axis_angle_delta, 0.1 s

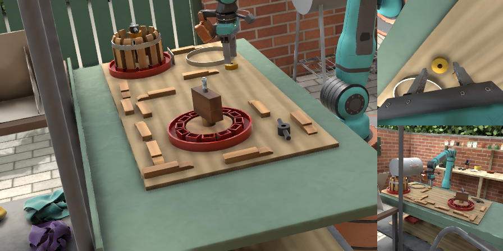R 454 158 53, 0 0 -100, 26 97 0, 63. Base. Camera 388 2087 711, 11 -90 -42, -99 -6 -12

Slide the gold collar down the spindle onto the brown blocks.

position: 0.1 -0.1 -1.5
